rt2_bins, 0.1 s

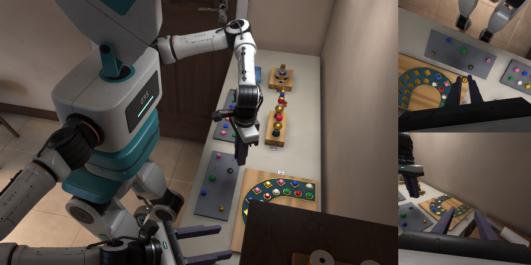R 483 -289 180, 73 61 -31, 65 -76 0, 60. L 439 61 99, 0 -1 -100, -59 80 -1, 20. Base. Camera 590 -728 990, -25 67 -70, 94 35 0

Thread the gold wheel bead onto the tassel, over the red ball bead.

0 128 128 128 128 128 128 135 133 143 136 128 128 137 222 128 128 128
